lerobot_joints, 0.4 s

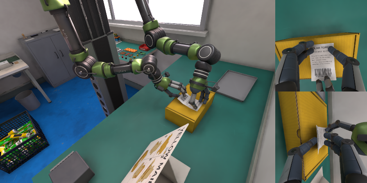R joints -32 -5 102 2 -75 15, 525 35 122, 81 33 -48, 50 3 87, 15, tips 0 -17 146, 12 15 147, -12 15 146. L joints -13 23 73 37 -87 88, 617 35 106, 18 1 -98, -21 -98 -5, 37, tips 0 27 145, 12 -27 147, -12 -27 147. Torso joints 721. Base. Camera 745 -477 602, -57 52 -63, 74 66 -12
{"right_j1.pos": -31.9, "right_j2.pos": -5.1, "right_j3.pos": 102.2, "right_j4.pos": 2.1, "right_j5.pos": -74.7, "right_j6.pos": 15.5, "right_grip.pos": 12, "right_thumb_x.pos": 0.0, "right_thumb_y.pos": -17.3, "right_thumb_z.pos": 145.6, "right_index_x.pos": 11.5, "right_index_y.pos": 15.1, "right_index_z.pos": 146.5, "right_middle_x.pos": -11.5, "right_middle_y.pos": 14.5, "right_middle_z.pos": 146.3, "left_j1.pos": -13.3, "left_j2.pos": 22.7, "left_j3.pos": 73.5, "left_j4.pos": 37.0, "left_j5.pos": -86.6, "left_j6.pos": 88.4, "left_grip.pos": 29, "left_thumb_x.pos": 0.0, "left_thumb_y.pos": 27.0, "left_thumb_z.pos": 144.9, "left_index_x.pos": 11.5, "left_index_y.pos": -27.1, "left_index_z.pos": 146.6, "left_middle_x.pos": -11.5, "left_middle_y.pos": -27.0, "left_middle_z.pos": 146.6, "t1.pos": 720.9, "forward.pos": 0.0, "left.pos": 0.0, "turn_left.pos": 0.0}

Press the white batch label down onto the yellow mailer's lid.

{"right_j1.pos": -31.8, "right_j2.pos": -4.9, "right_j3.pos": 101.9, "right_j4.pos": 2.2, "right_j5.pos": -74.7, "right_j6.pos": 15.4, "right_grip.pos": 12, "right_thumb_x.pos": 0.0, "right_thumb_y.pos": -17.0, "right_thumb_z.pos": 145.6, "right_index_x.pos": 11.5, "right_index_y.pos": 14.5, "right_index_z.pos": 146.5, "right_middle_x.pos": -11.5, "right_middle_y.pos": 14.3, "right_middle_z.pos": 146.3, "left_j1.pos": -13.2, "left_j2.pos": 22.9, "left_j3.pos": 71.9, "left_j4.pos": 36.9, "left_j5.pos": -85.7, "left_j6.pos": 87.6, "left_grip.pos": 31, "left_thumb_x.pos": 0.0, "left_thumb_y.pos": 28.8, "left_thumb_z.pos": 145.7, "left_index_x.pos": 11.5, "left_index_y.pos": -27.2, "left_index_z.pos": 146.6, "left_middle_x.pos": -11.5, "left_middle_y.pos": -27.1, "left_middle_z.pos": 146.5, "t1.pos": 720.5, "forward.pos": 0.0, "left.pos": 0.0, "turn_left.pos": 0.0}
